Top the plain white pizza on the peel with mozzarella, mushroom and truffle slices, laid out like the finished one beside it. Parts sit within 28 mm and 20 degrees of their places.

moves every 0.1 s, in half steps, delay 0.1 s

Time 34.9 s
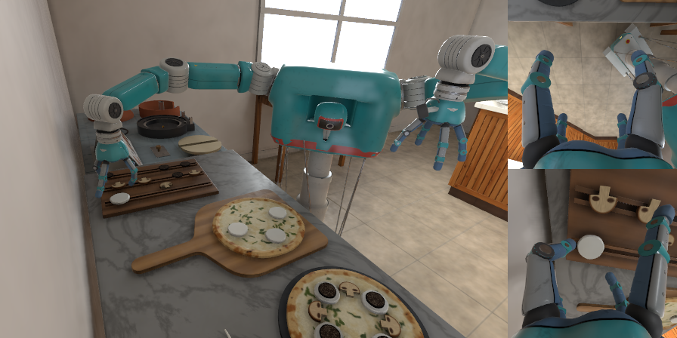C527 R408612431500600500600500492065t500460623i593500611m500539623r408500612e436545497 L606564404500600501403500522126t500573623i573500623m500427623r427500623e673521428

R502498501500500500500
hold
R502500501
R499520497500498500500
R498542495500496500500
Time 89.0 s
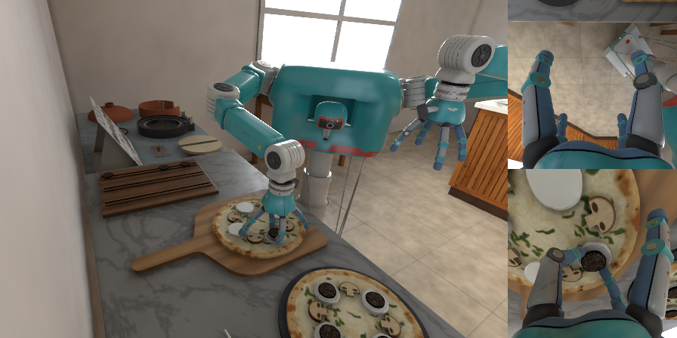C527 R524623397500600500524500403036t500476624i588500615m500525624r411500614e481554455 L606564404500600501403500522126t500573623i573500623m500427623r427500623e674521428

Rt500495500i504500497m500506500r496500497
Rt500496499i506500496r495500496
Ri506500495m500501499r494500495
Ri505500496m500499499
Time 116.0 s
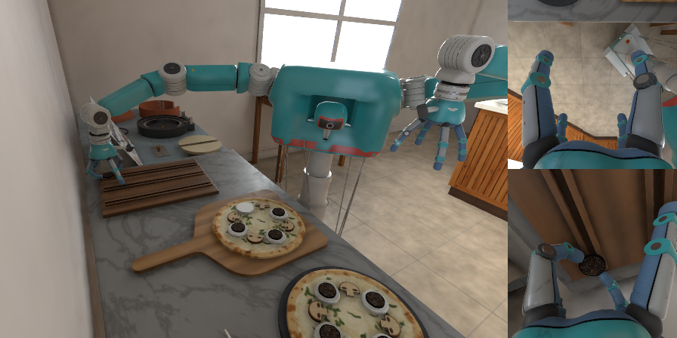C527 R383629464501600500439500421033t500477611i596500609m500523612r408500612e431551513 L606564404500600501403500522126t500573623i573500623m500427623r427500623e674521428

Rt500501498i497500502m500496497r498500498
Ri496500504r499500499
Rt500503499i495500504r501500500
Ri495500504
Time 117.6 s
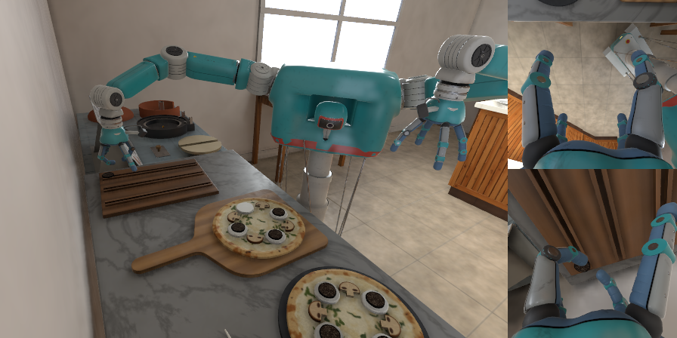C527 R399613459500600500439500421021t500483611i595500609m500517611r408500612e430538521 L606564404500600501403500522126t500573623i573500623m500427623r427500623e673521428

R544496488t500502499i499500501m500497499r497500497
R512498499500500500500t500499501i501500499m500501501r497500497
Rt500502499i499500501m500497498r500500499
Rt500501501i501500499m500501501r498500499
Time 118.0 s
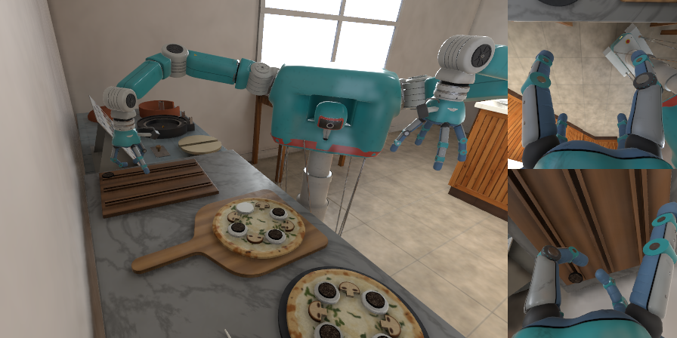C527 R407613457500600500439500421020t500482611i595500609m500516611r405500609e431536523 L606564404500600501403500522126t500573623i573500623m500427623r427500623e673521428

Rt500500501
Rt500492507m500507505
Rt500476513m500527514
Rt500456513m500544514
Rt500458507m500544508
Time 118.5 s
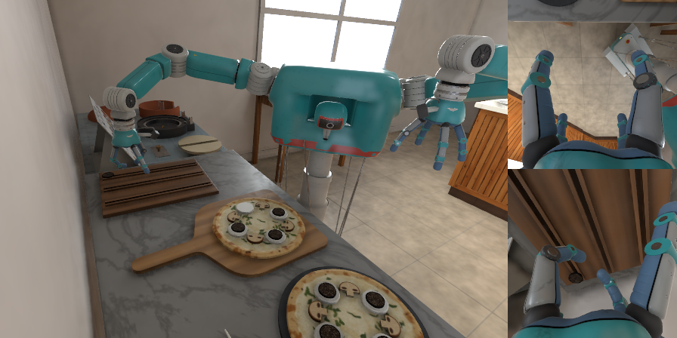C527 R407613457500600500439500421035t500475618i596500608m500523617r404500608e431536523 L606564404500600501403500522126t500573623i573500623m500427623r427500623e674521428

Rt500468499m500535499
Rt500484497
Rt500492498
Rt500497499
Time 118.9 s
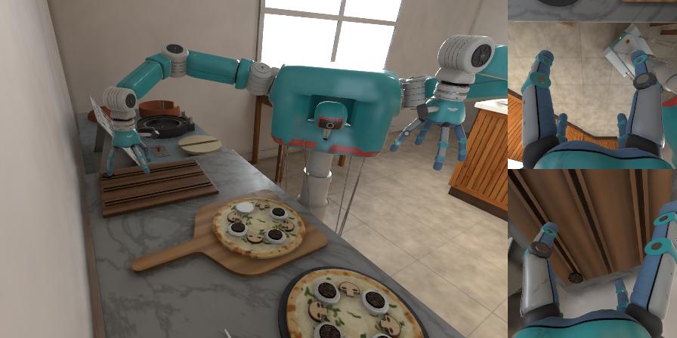C527 R407613457500600500439500421126t500430624i596500608m500569624r404500608e431536523 L606564404500600501403500522126t500573623i573500623m500427623r427500623e674521428

R499496502t500505500m500496500
R488496505500502500500t500513500m500489500
R478496509500504500500t500513500m500489500
R472498511500504500500t500510499m500490499
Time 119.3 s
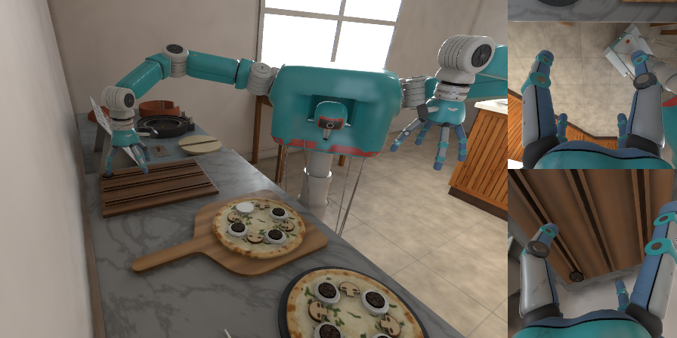C527 R405612457500600500438500422115t500437624i596500608m500565624r404500608e431536523 L606564404500600501403500522126t500573623i573500623m500427623r427500623e674521428

R472498511500504500500t500506499m500490499
R472498511500506500500t500504500m500489500
R473496509500506500500t500504500m500488500
R473496509500504500500t500505500m500488500
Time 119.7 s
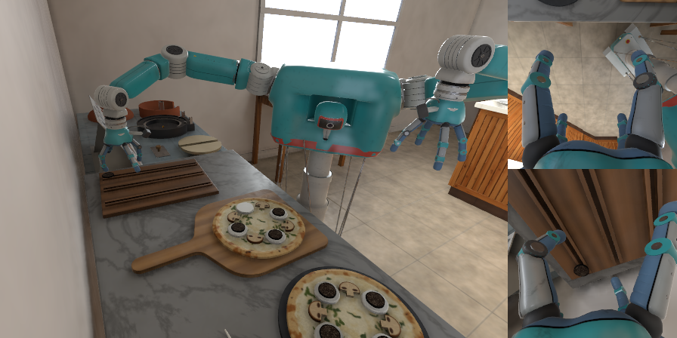C527 R399613459500600500435500424094t500445623i596500608m500552623r404500608e431537522 L606564404500600501403500522126t500573623i573500623m500427623r427500623e674521428

R472498511499504502500t500507500m500488500
R472498511499506502500t500508500m500488500
R472496511500506500500t500508500m500488500
R472496511500506500500t500508500m500495500
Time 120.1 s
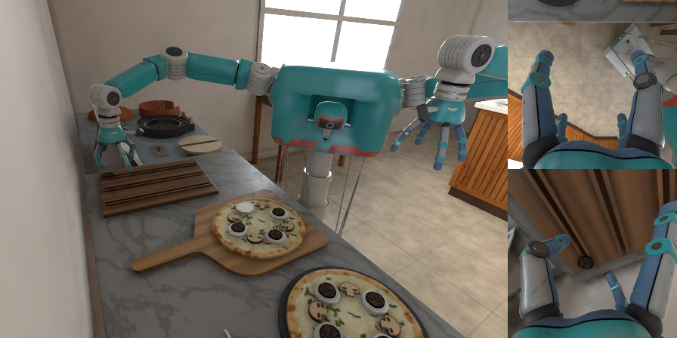C527 R393612461500600500432500426072t500453623i596500608m500539623r404500608e430538521 L606564404500600501403500522126t500573623i573500623m500427623r427500623e674521428

R472498511500506500500t500509500m500495500
R473498509500504500500t500512500m500497500
R473498509500504500500t500502500i499500501m500494499r501500501
R472498511500504500500t500502499i496500503m500493498r504500504
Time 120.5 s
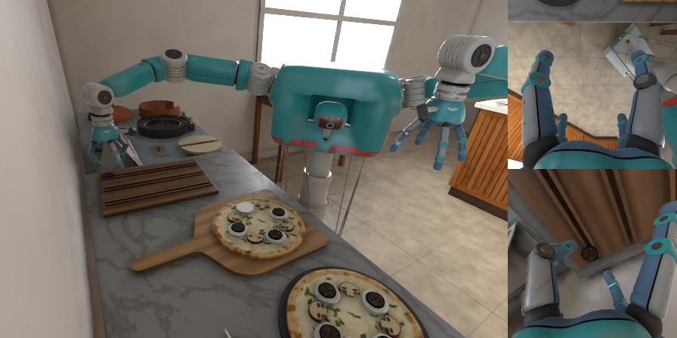C527 R387612463500600500429500429055t500465623i596500608m500533623r404500608e430540520 L606564404500600501403500522126t500573623i573500623m500427623r427500623e674521428

R475498510500506500500t500502500i499500500m500498500r501500500
R483496507t500506499i498500502m500496499r502500502
R491496505t500503500i503500498m500503501r498500498
Rt500502500
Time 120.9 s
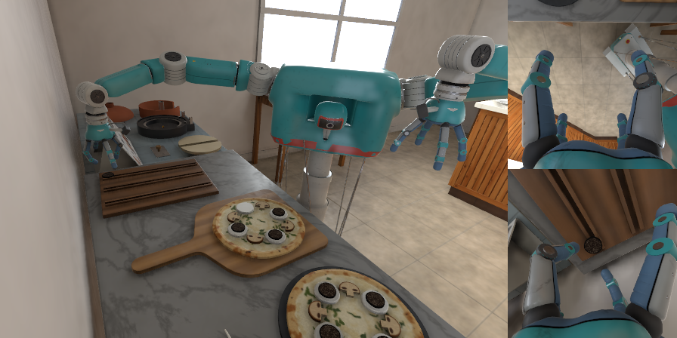C527 R382612465500600500427500431047t500468623i595500610m500528622r405500610e431542517 L606564404500600501403500522126t500573623i573500623m500427623r427500623e674521428

hold
Rr498500498
Rr498500498
R499504502
R499528502
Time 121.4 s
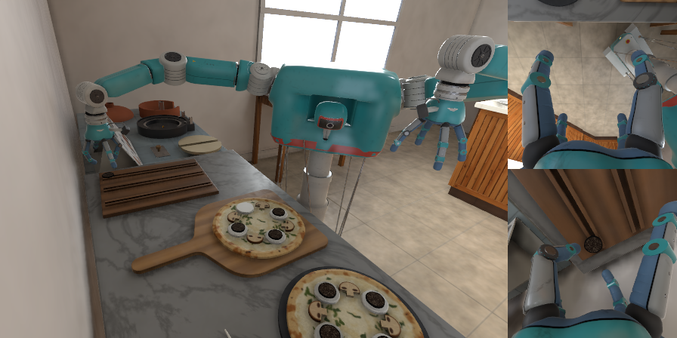C527 R382613465500600500427500431049t500469623i597500608m500531623r406500611e431542517 L606564404500600501403500522126t500573623i573500623m500427623r427500623e674521428

R502550501
R500556500500502500500r498500498
R500548500
R502532501
